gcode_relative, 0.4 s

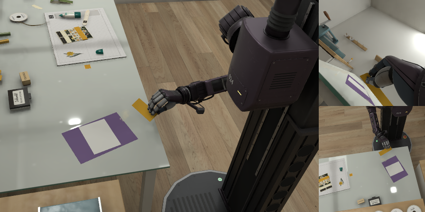R 314 -137 811, 81 28 -51, 48 18 86, 0, tips 13 34 105, 17 45 106, 4 44 105, -11 41 103, -23 40 91. Camera 592 700 1664, -24 -69 -68, -96 25 9

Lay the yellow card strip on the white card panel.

G91 G1 X83.6 Y27.5 Z-1.2 A-4.0 B3.2 C0.7 S0.0
